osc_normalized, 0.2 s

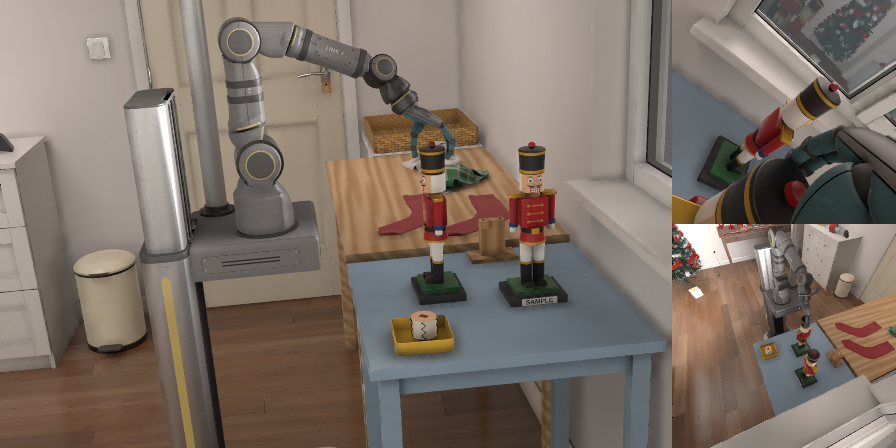R 444 4 339, -1 0 -100, 94 -33 -1, 62, tips 13 2 104, 18 76 106, 3 76 105. Base. Camera 139 -1852 822, 4 95 -32, 99 -7 -8

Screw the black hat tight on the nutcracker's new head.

[-0.002, -0.003, 0.002, -0.008, 0.009, 0.465, -0.53, 0.000, 0.000, 0.000, 0.000, 0.000, 0.000, 0.000, 0.000, 0.000, 0.000, 0.000, 0.000]
